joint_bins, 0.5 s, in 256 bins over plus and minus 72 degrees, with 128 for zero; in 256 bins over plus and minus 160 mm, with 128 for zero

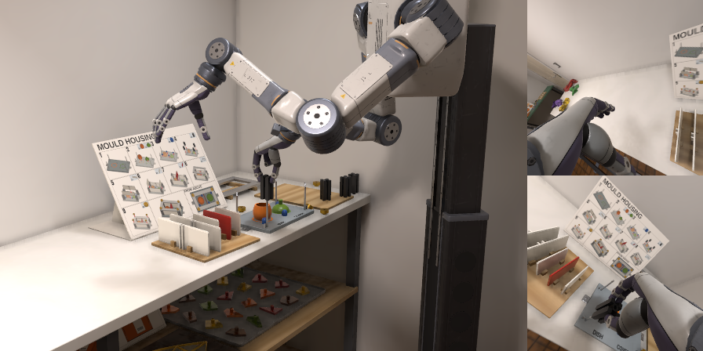R joints -13 14 -24 123 -29 -92 65, 377 -214 163, 1 -3 -100, 73 -68 2, 22, tips 15 28 124, 23 65 125, 6 65 125, -10 42 56, -22 42 51. L joints 48 11 -45 92 15 -92 45, 623 37 341, 0 0 -100, -100 0 0, 96, tips 15 12 123, 21 -106 124, 4 -106 125, -13 -107 122, -28 -104 102. Torso joints 915. Base. Camera 662 1712 666, -14 -96 -25, -99 14 0

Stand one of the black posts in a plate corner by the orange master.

127 128 128 126 128 131 129 19 128 128 128 128 128 128 128 128 128 128 128 128 128 128 128 128 128 128 128 128 128 128 255 128 128 128 128 128 128 128 128 128 128 128 128 128 128 128 128 128 128 128
